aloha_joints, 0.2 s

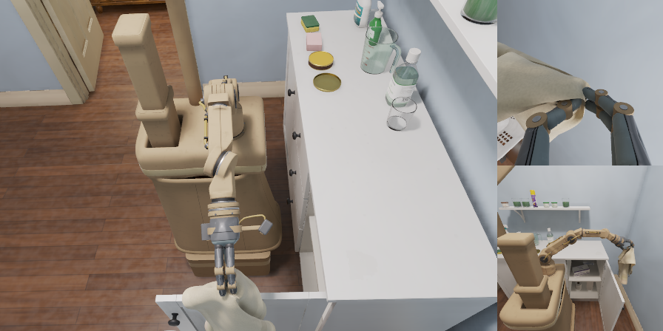R joints 86 46 46 -9 29 -3, 95 -598 1124, 5 -88 -46, -3 -46 88, 1, tips 0 -6 119, 10 8 122, -10 11 123. Torso joints 430. Camera 157 -805 1749, -3 61 -79, 100 -1 -4
[1.507, 0.803, 0.808, -0.149, 0.511, -0.050, 0.01, 0.000, -0.006, 0.119, 0.010, 0.008, 0.122, -0.010, 0.011, 0.123, 0.430]

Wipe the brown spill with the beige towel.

[1.508, 0.879, 0.774, -0.143, 0.491, -0.046, 0.00, 0.000, 0.012, 0.108, 0.010, -0.008, 0.113, -0.010, -0.010, 0.113, 0.430]
